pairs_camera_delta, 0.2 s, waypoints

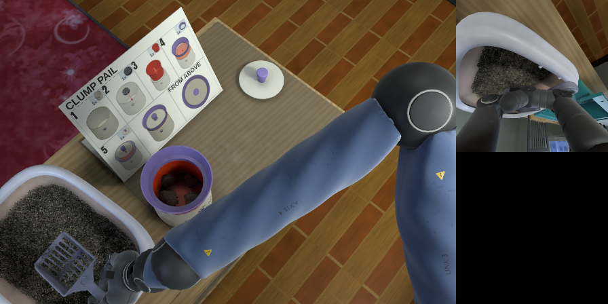R -279 299 952, -57 34 75, -4 90 -44, 0, tips 0 -2 164, 15 -27 117, -15 32 178. Base. Camera 1173, 0 -40 -92

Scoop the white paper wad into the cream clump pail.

position x=+0 y=+0 z=+0 rotation rx=+0.1 ry=+0.1 rz=-0.1 thumb thumb_x=+0 thumb_y=+5 thumb_z=-2 index index_x=+0 index_y=+0 index_z=-1 middle middle_x=+0 middle_y=-16 middle_z=-5 | base forward=+0 left=+1 turn_left=+0.0
